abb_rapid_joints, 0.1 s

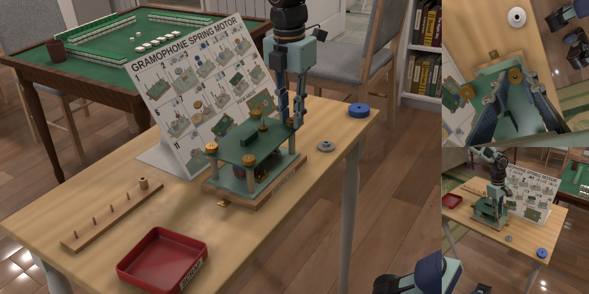R joints -15 21 -44 115 17 51 74, 414 -164 126, -1 -1 -100, -93 37 0, 25. Torso joints 278. Camera 189 698 611, 36 -77 -53, -92 -37 -10
MoveAbsJ [-14.7,20.6,-43.7,115.3,17.1,50.7,73.5], vmax, fine, tool0;
g_MoveTo 25.2;
Set_torso [278.3];

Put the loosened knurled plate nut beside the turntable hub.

MoveAbsJ [-8.7,19.2,-36.6,115.2,13.8,50.0,46.2], vmax, fine, tool0;
g_MoveTo 17.5;
